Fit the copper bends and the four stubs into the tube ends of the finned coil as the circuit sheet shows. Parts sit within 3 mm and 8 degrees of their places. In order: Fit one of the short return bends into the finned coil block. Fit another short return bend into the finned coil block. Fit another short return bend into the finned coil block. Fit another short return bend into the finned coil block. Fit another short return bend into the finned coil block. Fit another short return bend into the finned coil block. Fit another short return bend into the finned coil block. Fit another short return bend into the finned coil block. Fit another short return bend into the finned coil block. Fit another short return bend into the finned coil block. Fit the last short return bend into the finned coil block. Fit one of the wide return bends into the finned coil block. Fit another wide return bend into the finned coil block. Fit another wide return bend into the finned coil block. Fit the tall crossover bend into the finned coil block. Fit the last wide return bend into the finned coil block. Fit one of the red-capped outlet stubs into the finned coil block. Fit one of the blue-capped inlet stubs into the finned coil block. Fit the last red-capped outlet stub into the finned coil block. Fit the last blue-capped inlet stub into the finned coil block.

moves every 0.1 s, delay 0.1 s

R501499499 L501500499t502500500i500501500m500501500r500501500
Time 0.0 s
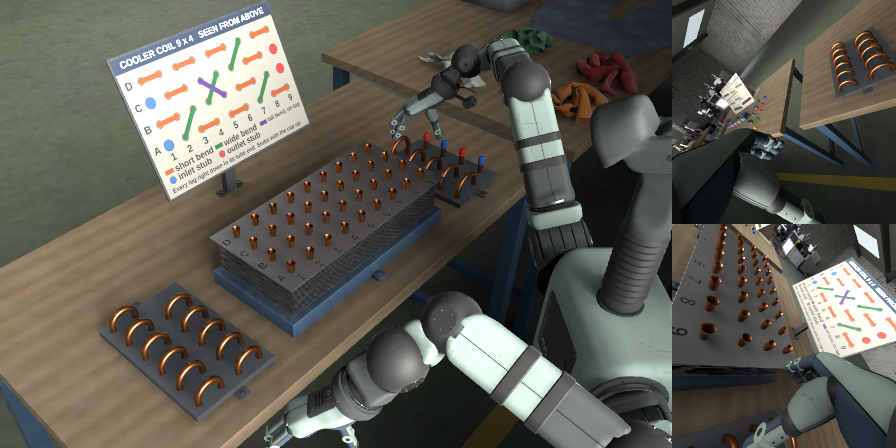C539 R546703584500600501400500499080t513490603i518589604m503590605r489590602e586644529 L493690377501600500600499500080t513510603i518411604m503411605r489410602e573647341

Lt500488501m500513500r500509501
Lt499487501i500513503m500515501r499515503
L501499499t499488501i502515503m499512502r497516502
Li503516503m499515499r497516501
Li501516501m500515498r499515499
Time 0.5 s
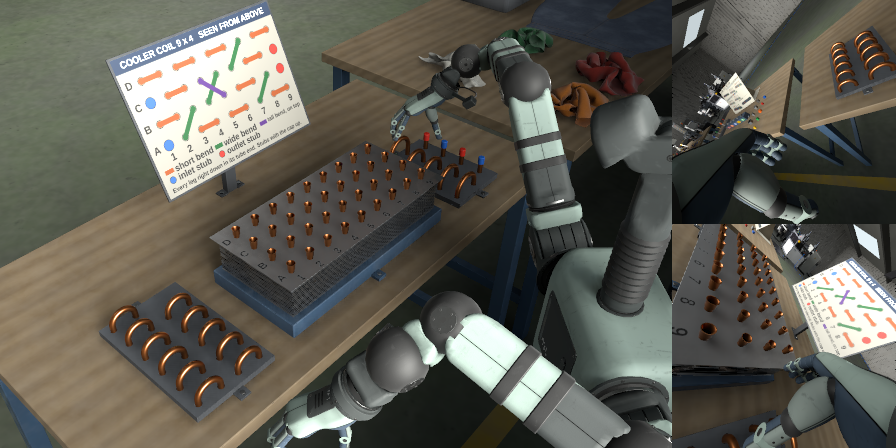C539 R546703584500600500400500499080t513490603i518589604m503590605r489590602e586644529 L493690377501600500600499500063t512498605i518422607m503424606r488423604e573647341

Lt500499500i500516500m500515497r501515498
Li499515499m501514496r502514497
Li499515497m501513495r502514496
Li498515496m501512495r502513495
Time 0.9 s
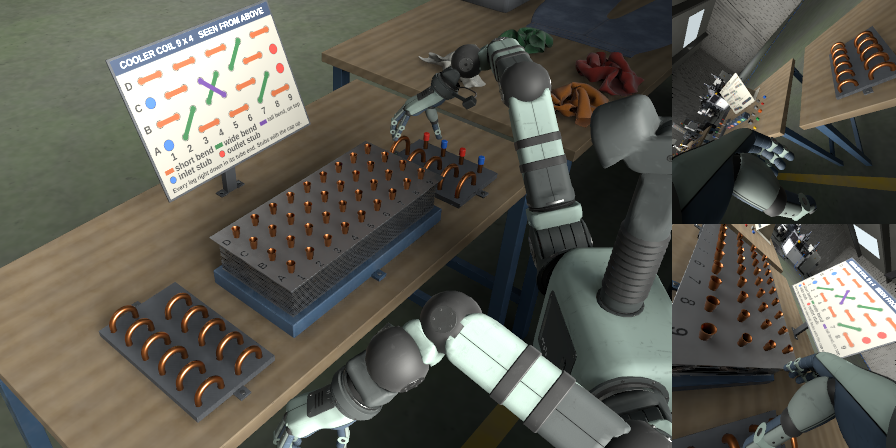C539 R546703584500600500400500499080t513490603i518589604m503590605r489590602e586644529 L493690377501600500600499500041t513496605i519441608m503442603r488442603e573647341

Li498514495m500511496r502513494
Li499512495m500510497r502512493
Li499508496m500509497r502512492
Li500506496m501508496r501511492
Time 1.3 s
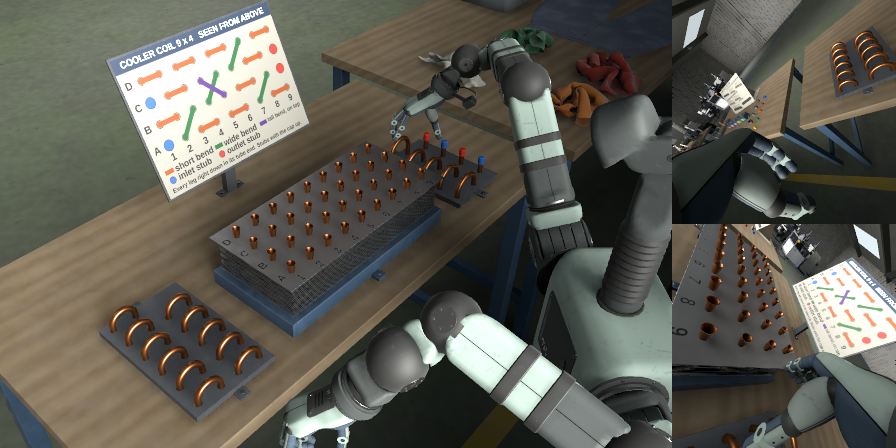C539 R546703584500600500400500499080t513490603i518589604m503590605r489590602e586644529 L493690377501600500600499500025t513496605i517459602m504457598r490459596e573647341

Li500504497r502510491
Lr502509490
L502499498r501508490
Lr501506490
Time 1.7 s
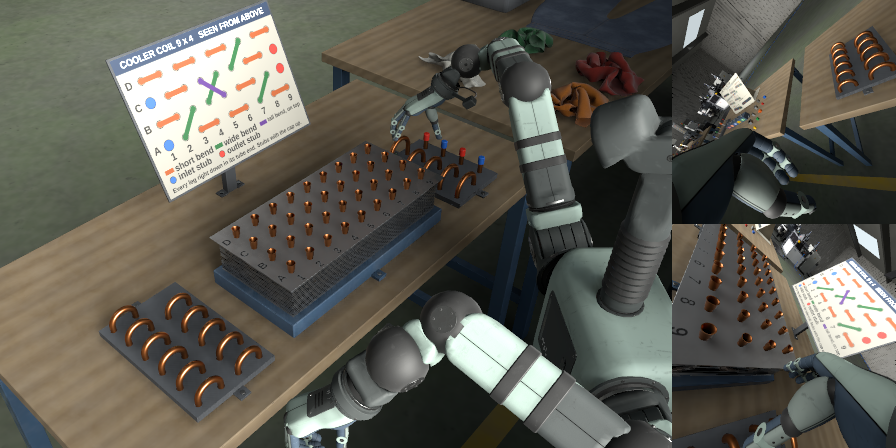C539 R546703584500600500400500499080t513490603i518589604m503590605r489590602e586644529 L493690377501600500600499500018t513496605i517465598m504465594r492472584e573647341

Lr500504492
Lr500502494
Lr500500495
Lr500500495
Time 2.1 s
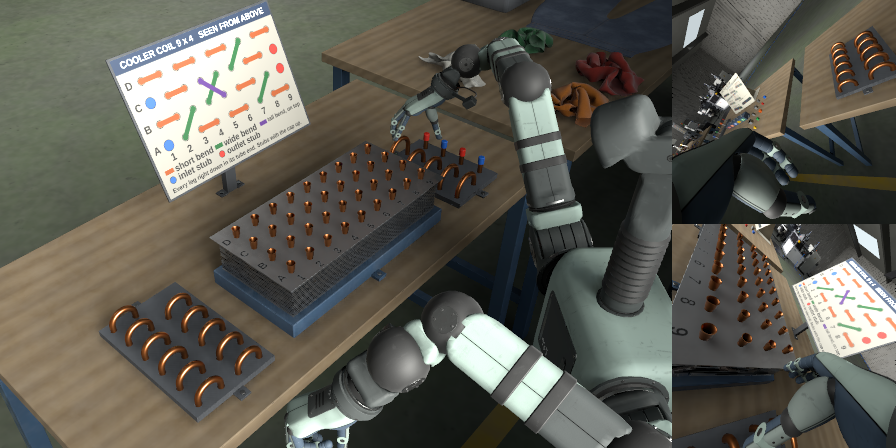C539 R546703584500600500400500499080t513490603i518589604m503590605r489590602e586644529 L493690376501600500600499500018t512496605i517465598m504465594r493478573e573647341

R501496499e499497500 L502497499r500499496e500497500
R501491499e499492500 L502492499r500499496e500492500
R501485499e499486500 L501486499r500499496e499487500
R501480499e499481500 L501481499r500499496e499482500
